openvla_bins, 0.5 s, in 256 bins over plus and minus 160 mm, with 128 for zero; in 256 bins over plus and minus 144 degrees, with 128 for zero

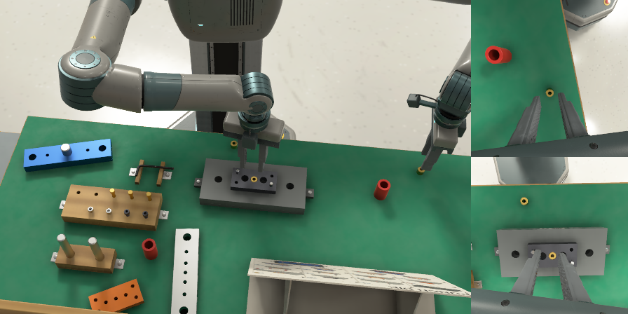R 41 16 1398, 0 56 83, 96 22 -16, 34. L 480 4 1445, 0 56 83, 20 -81 54, 34. Base. Camera 2117, 0 -56 -83

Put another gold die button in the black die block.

102 77 177 128 126 126 67 128 128 128 128 128 128 68 128 128 128
